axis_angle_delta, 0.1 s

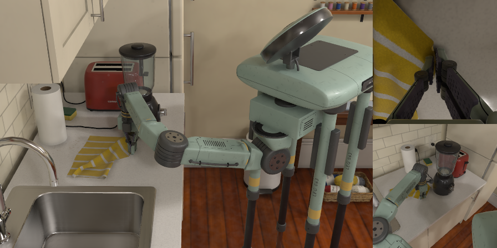R 434 -502 18, 0 0 -100, -53 85 0, 2. Camera 1412 792 1017, -62 -62 -48, -71 70 0

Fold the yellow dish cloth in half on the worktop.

position: 0.1 -0.1 0.4; rotation: -0.38 -0.17 -0.91 0.5; gripper: 0.0
